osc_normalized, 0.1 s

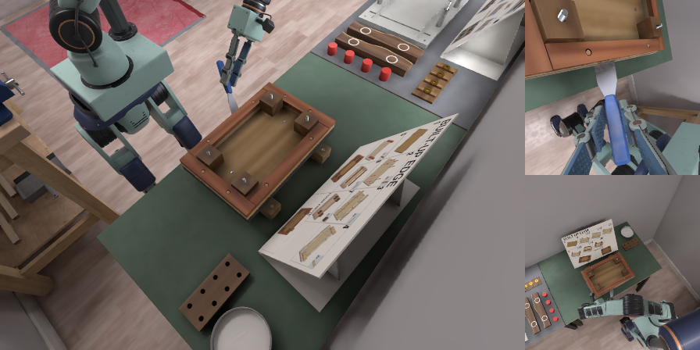R 294 226 115, 4 -68 -73, 0 -73 68, 25. Base. Camera 821 -193 706, -35 34 -87, 76 65 -5

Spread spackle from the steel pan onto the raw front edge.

[-0.002, 0.074, 0.002, 0.000, -0.006, 0.006, 1.00, 0.000, 0.000, 0.000]
